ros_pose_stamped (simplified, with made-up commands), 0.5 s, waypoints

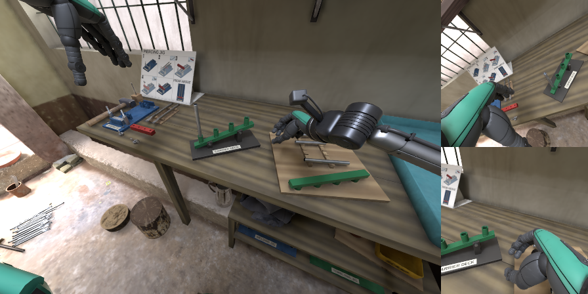R 571 -64 960, 21 50 -84, 97 -17 14, 25, tips 15 27 124, 24 66 125, 7 67 125, -10 40 66, -21 39 59. L 439 311 1181, 0 0 -100, -100 0 0, 96, tips 15 12 123, 21 -106 124, 4 -106 125, -13 -107 122, -28 -104 102. Base. Camera 164 19 1258, 73 18 -66, 20 -98 -4
right_pose: {position: {x: 0.5708, y: -0.0641, z: 0.9598}, orientation: {x: -0.723, y: -0.631, z: -0.254, w: 0.123}}
right_gripper: {position: 0.0248}
right_thumb: {thumb_x: 0.0153, thumb_y: 0.0268, thumb_z: 0.1245}
right_index: {index_x: 0.0237, index_y: 0.0665, index_z: 0.1253}
right_middle: {middle_x: 0.0066, middle_y: 0.0668, middle_z: 0.1251}
right_ring: {ring_x: -0.0102, ring_y: 0.0403, ring_z: 0.0659}
right_little: {little_x: -0.0215, little_y: 0.0390, little_z: 0.0591}
left_pose: {position: {x: 0.4392, y: 0.3114, z: 1.1807}, orientation: {x: 0.707, y: -0.707, z: 0.000, w: 0.001}}
left_gripper: {position: 0.0960}
left_thumb: {thumb_x: 0.0151, thumb_y: 0.0120, thumb_z: 0.1231}
left_index: {index_x: 0.0211, index_y: -0.1057, index_z: 0.1242}
left_middle: {middle_x: 0.0040, middle_y: -0.1062, middle_z: 0.1253}
left_ring: {ring_x: -0.0125, ring_y: -0.1069, ring_z: 0.1215}
left_little: {little_x: -0.0281, little_y: -0.1044, little_z: 0.1022}
base: {forward: 0.0000, left: 0.0000, turn_left: 0.000}

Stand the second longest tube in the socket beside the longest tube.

right_pose: {position: {x: 0.5701, y: -0.2115, z: 0.9233}, orientation: {x: -0.690, y: -0.724, z: -0.011, w: -0.002}}
right_gripper: {position: 0.0247}
right_thumb: {thumb_x: 0.0154, thumb_y: 0.0268, thumb_z: 0.1244}
right_middle: {middle_x: 0.0058, middle_y: 0.0665, middle_z: 0.1251}
right_ring: {ring_x: -0.0103, ring_y: 0.0402, ring_z: 0.0659}
right_little: {little_x: -0.0211, little_y: 0.0391, little_z: 0.0591}
left_pose: {position: {x: 0.4392, y: 0.3116, z: 1.1807}, orientation: {x: 0.707, y: -0.707, z: 0.000, w: 0.000}}
